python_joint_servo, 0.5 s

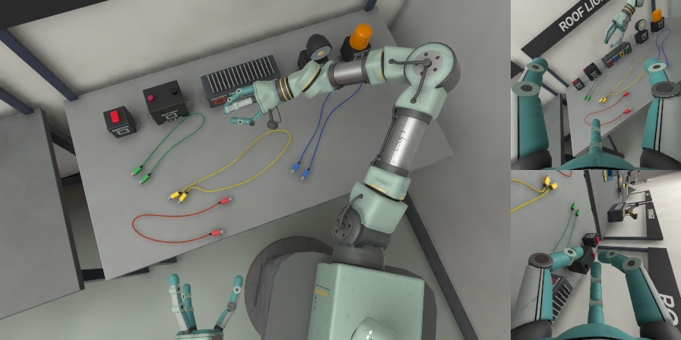R joints 28 121 -62 117 36 27 81, 405 -493 261, 85 35 -40, 53 -46 71, 20, tips 0 -30 147, 10 6 147, -10 6 147. L joints 62 35 -43 143 -129 62 -81, 369 -41 362, 24 -95 -20, -97 -24 -1, 142, tips 0 82 147, 71 -41 147, -71 -41 147. Torso joints 404. Base. Camera 275 -114 1129, 3 -25 -97, -98 -19 2
right.servo_j([0.485, 2.106, -1.074, 2.050, 0.635, 0.473, 1.422])
right.gripper.move(0.020)
right.move_thumb(0.000, -0.030, 0.147)
right.move_index(0.010, 0.006, 0.147)
right.move_middle(-0.010, 0.006, 0.147)
left.servo_j([1.083, 0.606, -0.748, 2.494, -2.254, 1.087, -1.417])
left.gripper.move(0.142)
left.move_thumb(0.000, 0.082, 0.147)
left.move_index(0.071, -0.041, 0.147)
left.move_middle(-0.071, -0.041, 0.147)
torso.move(0.404)
base.move(0.000, 0.000, 0.000)

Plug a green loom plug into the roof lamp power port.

right.servo_j([0.524, 1.647, -0.779, 2.087, 0.901, -0.400, 1.437])
left.servo_j([1.083, 0.607, -0.747, 2.495, -2.253, 1.087, -1.417])
